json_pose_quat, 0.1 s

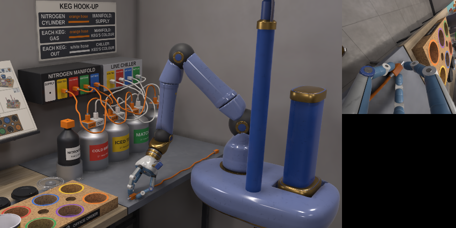R 353 277 20, 0 71 -70, 87 35 36, 24, tips 0 -19 146, 18 10 147, -18 10 147. Base. Camera -568 1346 702, 56 -79 -26, -81 -58 2
{"arm": {"position": [0.353, 0.277, 0.020], "rotation": [0.194, -0.462, -0.798, -0.335], "gripper": 0.024, "thumb": [0.000, -0.019, 0.146], "index": [0.018, 0.010, 0.147], "middle": [-0.018, 0.010, 0.147]}, "base": [0.000, 0.000, 0.000]}

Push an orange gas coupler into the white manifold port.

{"arm": {"position": [0.354, 0.277, 0.020], "rotation": [0.193, -0.462, -0.798, -0.336], "gripper": 0.023, "thumb": [0.000, -0.018, 0.147], "index": [0.016, 0.009, 0.147], "middle": [-0.016, 0.009, 0.147]}}
